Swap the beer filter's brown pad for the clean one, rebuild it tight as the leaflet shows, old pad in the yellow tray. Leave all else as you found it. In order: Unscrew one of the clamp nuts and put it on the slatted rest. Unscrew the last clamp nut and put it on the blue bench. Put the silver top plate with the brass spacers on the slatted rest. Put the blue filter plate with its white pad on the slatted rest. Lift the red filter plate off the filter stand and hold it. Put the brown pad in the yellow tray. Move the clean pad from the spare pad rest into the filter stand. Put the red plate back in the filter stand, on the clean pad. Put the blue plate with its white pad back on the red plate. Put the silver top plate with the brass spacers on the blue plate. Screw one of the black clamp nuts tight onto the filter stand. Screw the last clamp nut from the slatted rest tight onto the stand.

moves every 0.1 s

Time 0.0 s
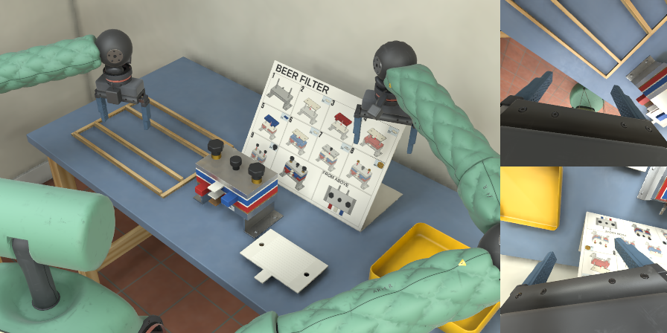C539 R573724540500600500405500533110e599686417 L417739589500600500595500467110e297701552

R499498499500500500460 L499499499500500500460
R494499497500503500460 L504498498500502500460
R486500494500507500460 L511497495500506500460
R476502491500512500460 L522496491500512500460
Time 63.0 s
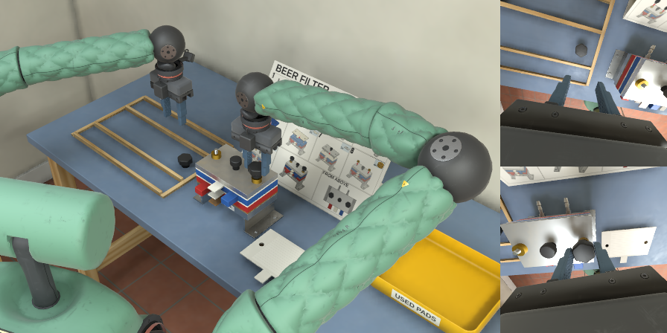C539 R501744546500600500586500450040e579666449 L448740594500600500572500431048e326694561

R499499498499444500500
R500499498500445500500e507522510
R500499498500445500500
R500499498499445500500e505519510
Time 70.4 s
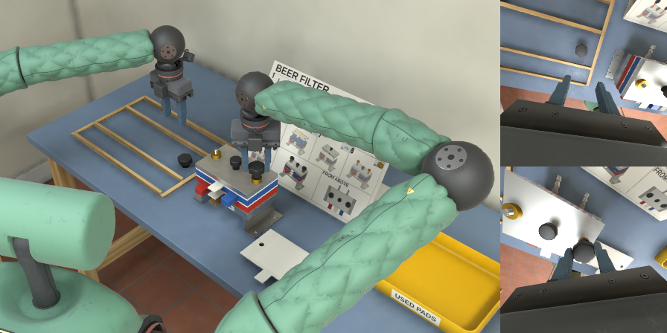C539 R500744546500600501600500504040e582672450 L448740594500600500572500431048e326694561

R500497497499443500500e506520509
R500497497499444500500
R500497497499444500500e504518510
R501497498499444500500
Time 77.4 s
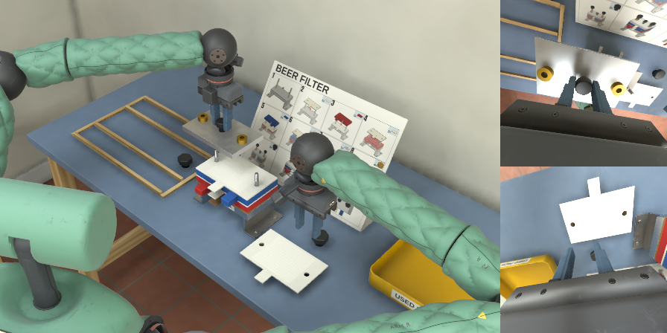C539 R527754502500600500427500568036e607709405 L478734580500600499572500431029e353688563

R490485480500501500500 L477503548e493514504
R494492489 L478508547e495514504
R497496495499501500500 L479517545e497517505
L479525544e498521506
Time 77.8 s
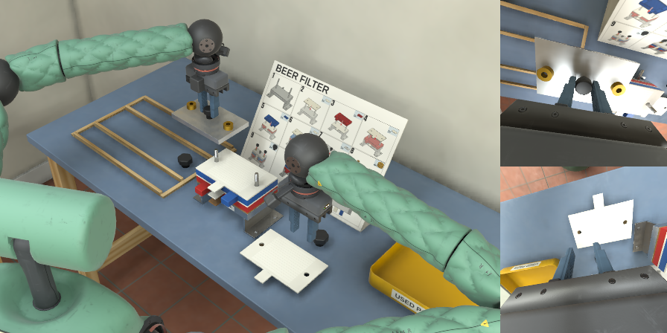C539 R525750496500600500428500569036e607708402 L469740600500600500572500431029e348693564

L480530541e500524507
L481531539e501523506
L482531538e504524506
L482530537e506523506
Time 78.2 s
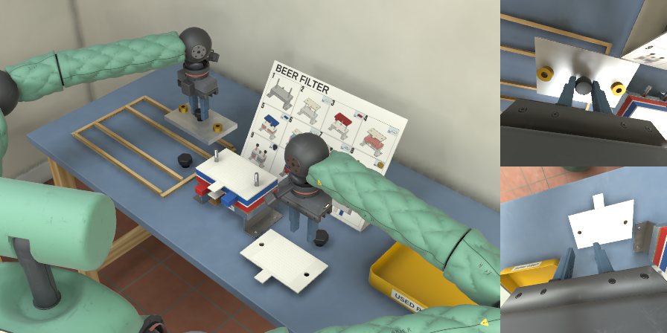C539 R525750496500600500428500569036e607708402 L462754618500600500572500431029e345701566

L483530535e506523505
L487529527e508522505
L491530517e508520504
L495525508e509517504
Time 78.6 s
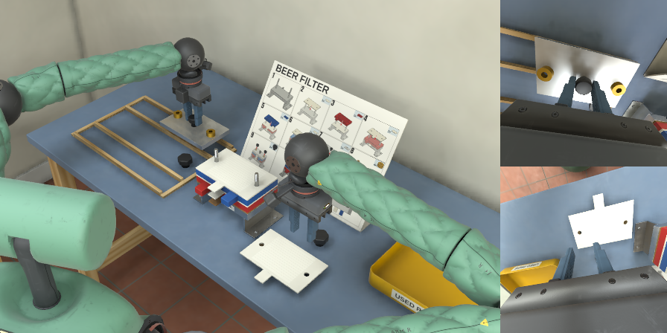C539 R525750496500600500428500569036e607708402 L457767629500600499572500431029e345709568

L498517502e508515503
L500507499e508510502
Le510505502
hold
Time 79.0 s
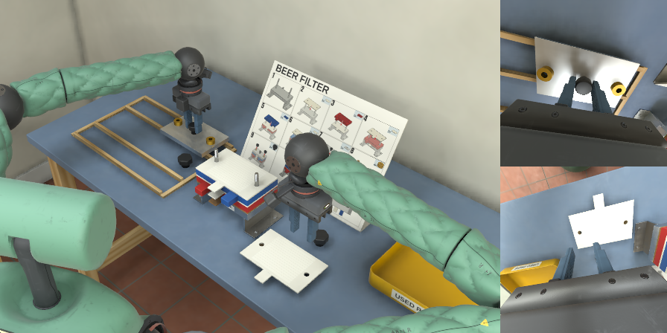C539 R525750496500600500428500569036e607708402 L456775631500600500572500431029e345712568

L499496499
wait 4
R498498499
hold
hold
hold
L499498499500500500510
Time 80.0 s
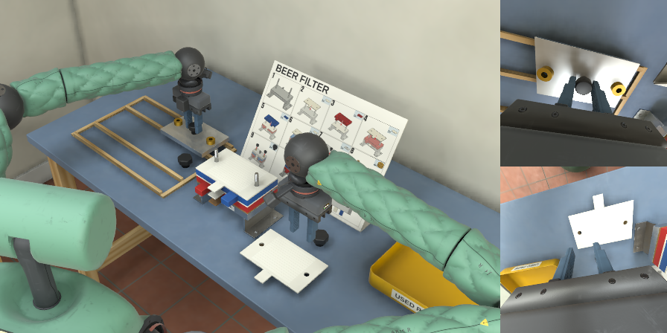C539 R525750496500600500428500569036e607708402 L456775631500600500572500431029e345712568

L499498499500500500509
hold
hold
L498493500
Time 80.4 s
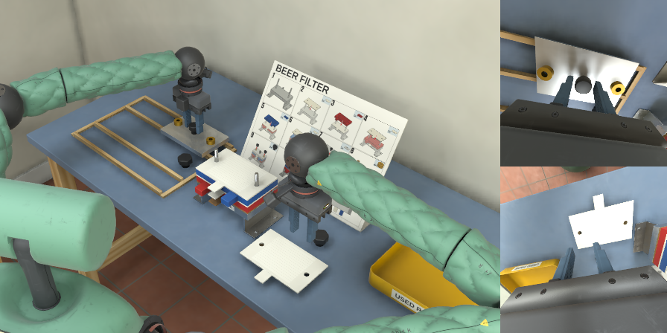C539 R525750496500600500428500569036e607708402 L456774631500600500572500431038e345712568

L498478500
L500466495
L503462486e506485498
L506467473500500500497e505484498
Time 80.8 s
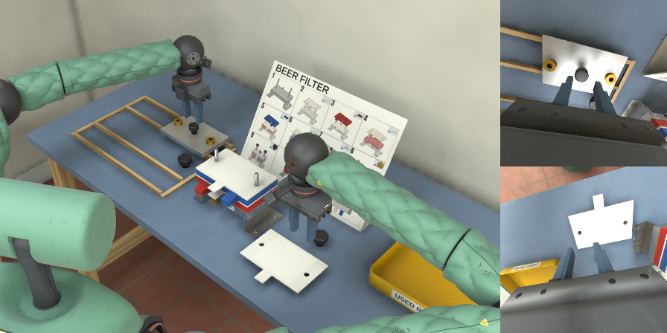C539 R525750496500600500428500569036e607708402 L457763628500600500572500431038e345707567

L510474461e502489498
L513480453e502491498
L514481451e503491498
L514481450e504491498
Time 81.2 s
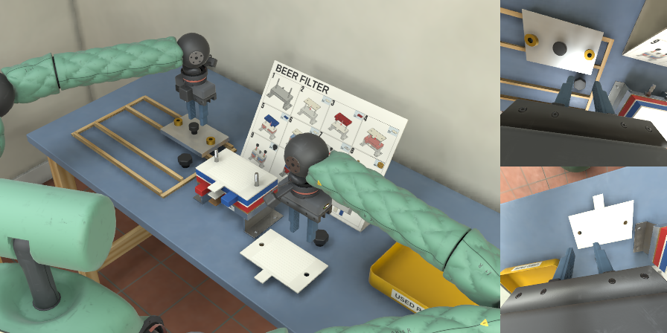C539 R525750496500600500428500569036e607708402 L462754610500600500572500431035e343700566

L514480449e508491499
L513480450e509491499
L513481450e511491499
L514484450e512489498
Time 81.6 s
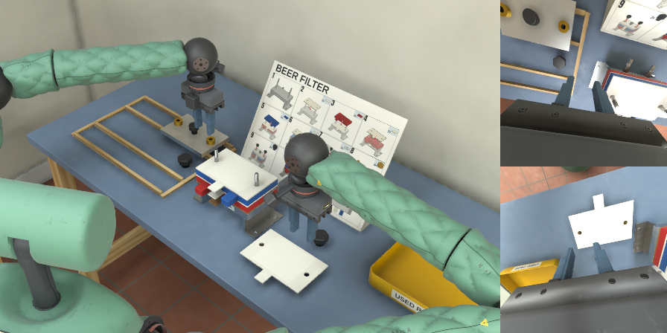C539 R525750496500600500428500569036e607708402 L468746589500600500572500431035e344694564

L514488450
L514493449
L514496448
L514499448e519495500
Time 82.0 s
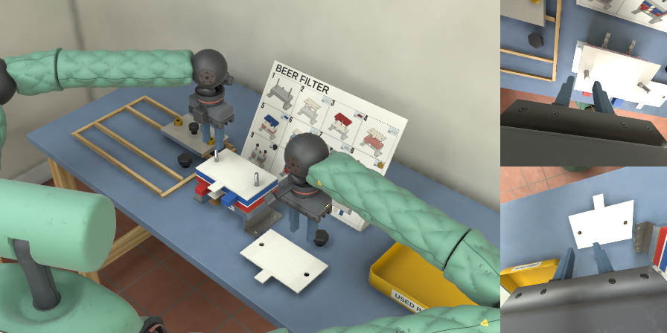C539 R525750496500600500428500569036e607708403 L474743570500600500572500431035e348690564

L514501448e521495500
L514503447e522497500
L514506447e525498500
L512511456
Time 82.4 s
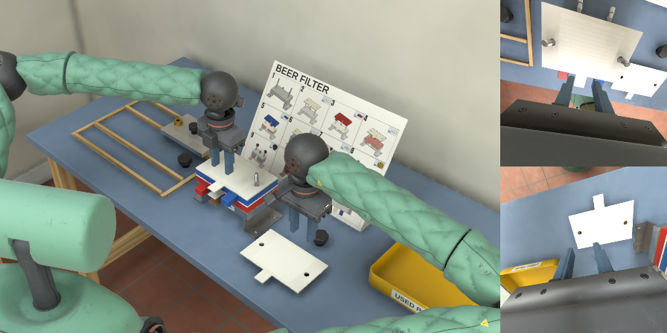C539 R525750496500600500428500569036e607708403 L481745545500600500572500431035e356687563

L509520467
L504527482
L500529492
L498524498
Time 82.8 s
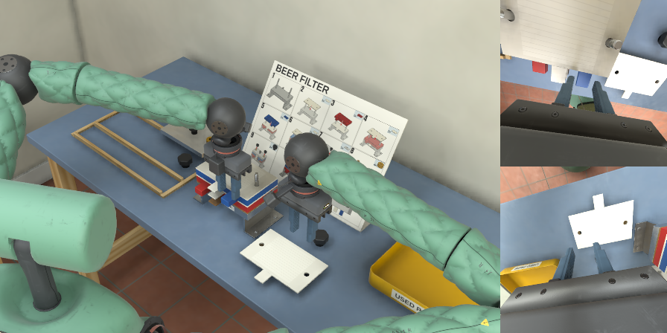C539 R525750496500600500428500569036e607708403 L484756536500600500572500431035e361691564

L498516499
R499498499 L499508499
hold
hold
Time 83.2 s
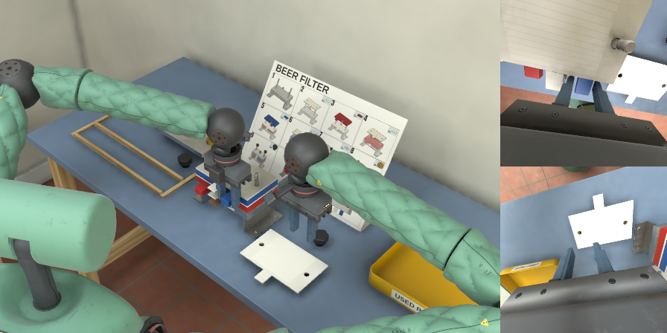C539 R525750496500600500428500569036e607708403 L484761536500600500572500431035e361694565

hold
L499498500500500500479
hold
hold
hold
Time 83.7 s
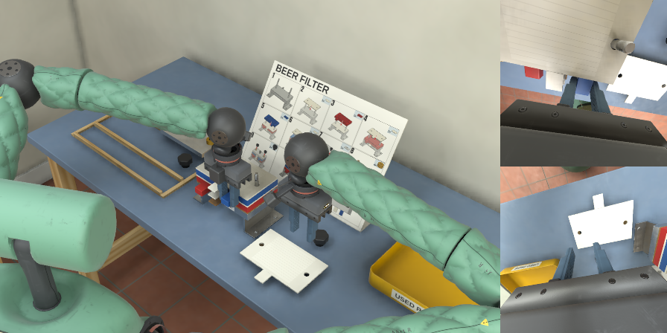C539 R525750496500600500428500569036e607708403 L484761536500600500572500431026e361694565

L499498499
L499493499e503497499
L499487499
L499476500
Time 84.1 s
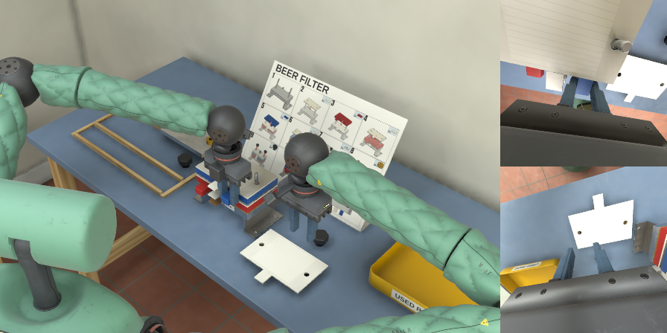C539 R525750497500600500428500569036e607708403 L484759536500600499572500431025e361692564

L498467500
L498462500
L497462500e500484495
L491467504501500500500
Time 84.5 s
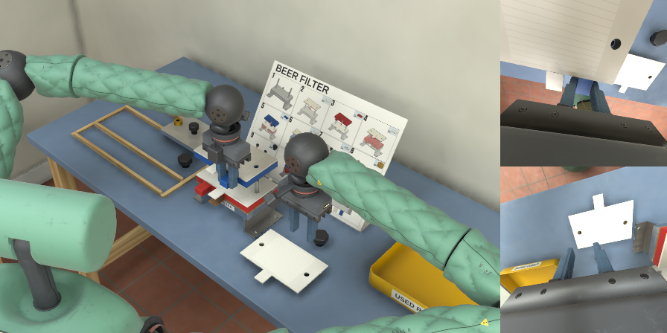C539 R525750496500600500428500569036e607708403 L483744536500600499572500431025e360686562

L481473510
L469487517
L458499524e460510501
L454505526e456513500
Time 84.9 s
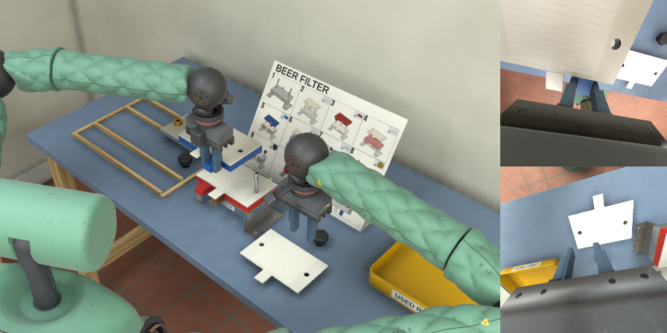C539 R525750496500600500428500569036e607708403 L474738542500600500572500431025e347685562

L452505527e455514498
L454505525e456514497
L455506525501500500500e458514495
L455512525e459518495
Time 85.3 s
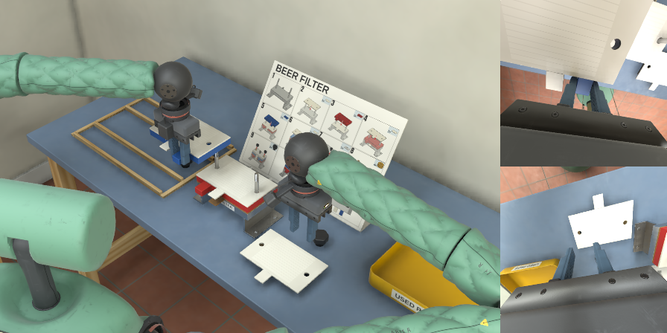C539 R525750496500600500428500569036e607708402 L452742555500600500572500431025e326690560

L458520524e463520495
L462527522e468523496
L465534520e471525496
L467536518e475525496
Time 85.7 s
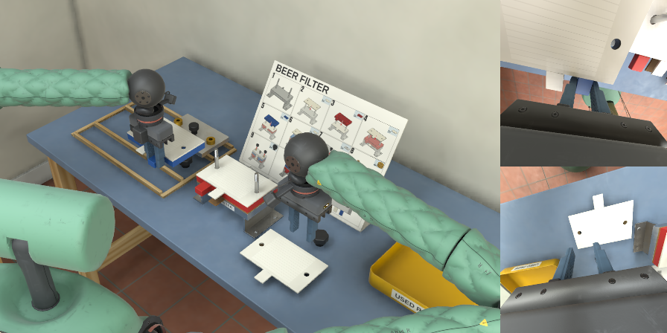C539 R525750496500600500428500569036e607708402 L438752563500600499572500431025e310699557

L468536518e474524495
L469535517e475522494
L473533514e481521495
L481531509e489520498
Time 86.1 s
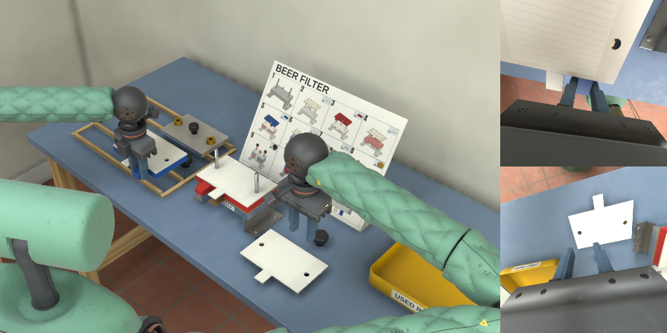C539 R525750496500600500428500569036e607708402 L424769572500600500572500431025e299708554

L488530506e494517500
L495522502e500512502
L498514500e503509503
L499506499e502505502
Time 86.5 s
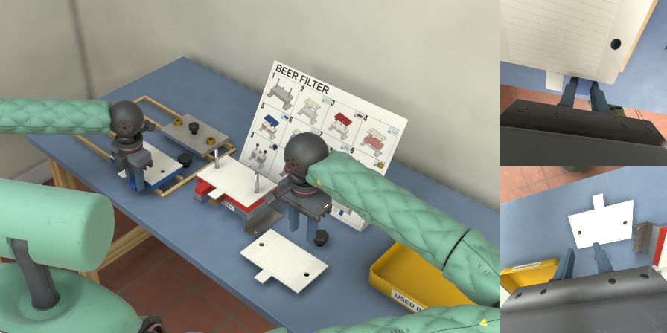C539 R525750497500600500428500569036e607708402 L421780573500600500572500431025e297713554

Le504503502
hold
hold
L499499500500500500510
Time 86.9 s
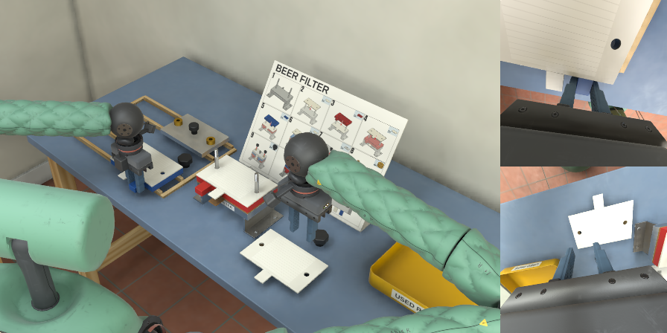C539 R525750496500600500428500569036e607708402 L421781573500600500572500431025e297713554

L499499500500500500508
hold
hold
L499498499
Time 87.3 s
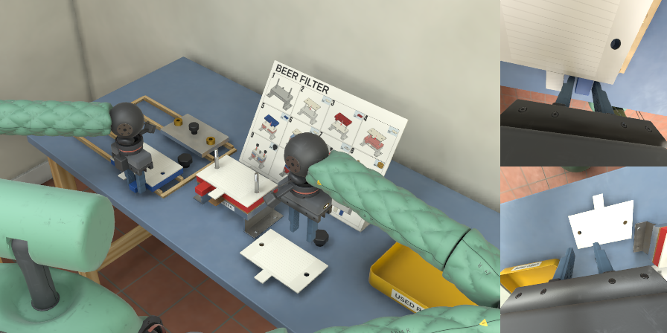C539 R525750496500600500428500569036e607708402 L421781573499600500572500431033e297713554

L499494499
L499489499
L499481500
L501474499
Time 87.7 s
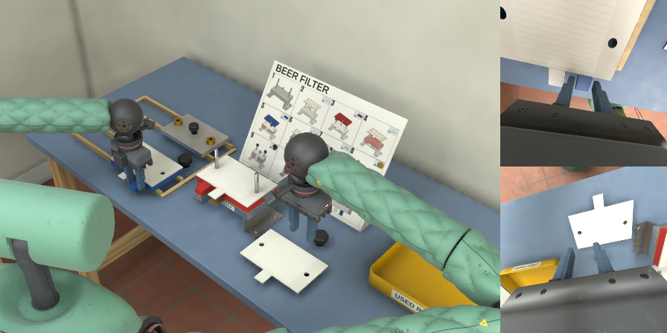C539 R525750497500600500428500569036e607708402 L421776573500600500572500431033e296712554

L507469496e508485502
L516467492
L529473486
L539480481
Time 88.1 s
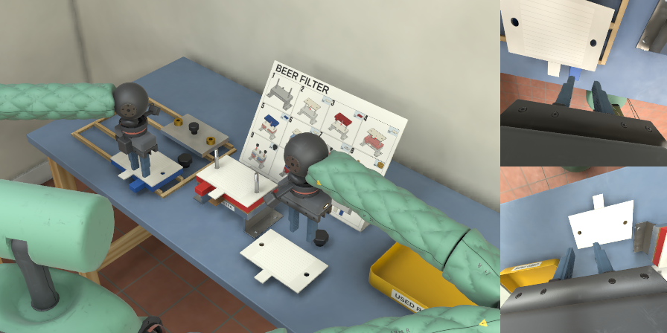C539 R525750496500600500428500569036e607709402 L428764570500600500572500431033e303705555

L544485479e544488516
L545484479e545486514
L543485479e544487512
L543484478
